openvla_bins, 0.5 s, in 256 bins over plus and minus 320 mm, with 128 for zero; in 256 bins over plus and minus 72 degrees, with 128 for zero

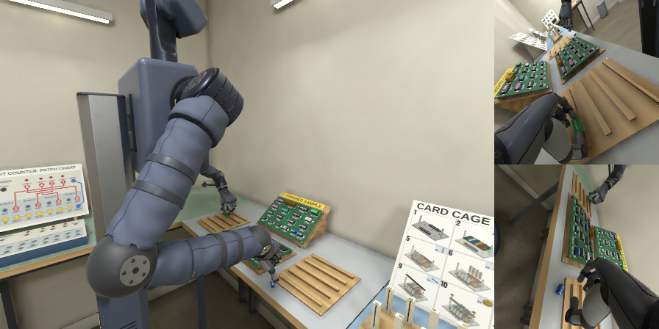R 86 347 703, 45 86 22, -13 -18 97, 17, tips 17 24 106, 17 69 107, 7 44 74, -10 40 66, -22 39 59. L -114 278 1238, 1 98 18, -62 -14 77, 15, tips 17 -25 107, 17 -67 108, 7 -43 74, -10 -40 66, -21 -39 60. Base. Camera 506, 0 -98 -18

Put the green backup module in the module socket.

127 130 128 122 121 170 46 128 128 128 128 128 128 128 128 128 128 128 128 128 128 128 128 128 128 128 128 128 1 128 127 127 129 129 127 128 128 127 128 128 127 128 128 127 128 128 128
